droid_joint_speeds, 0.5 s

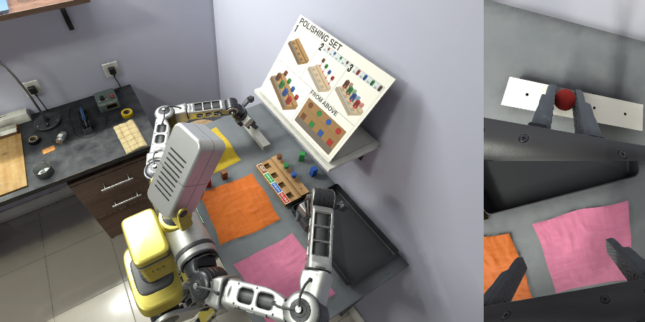R joints 132 48 -109 101 -61 98 -130, 408 -225 968, 0 0 -100, 0 -100 0, 110. L joints 95 69 -94 88 -101 57 -157, 573 419 833, 58 0 -82, 1 -100 0, 24. Torso joints 238. Base. Camera 11 -500 1881, 30 55 -78, 88 -48 -1

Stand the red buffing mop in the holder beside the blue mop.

[0.00, 0.00, 0.00, 0.00, 0.00, 0.00, 0.00, 0.00, 0.08, -0.01, 0.06, -0.02, 0.04, 0.13, -0.03, 0.81, 0.000, 0.000, 0.000, 0.000]
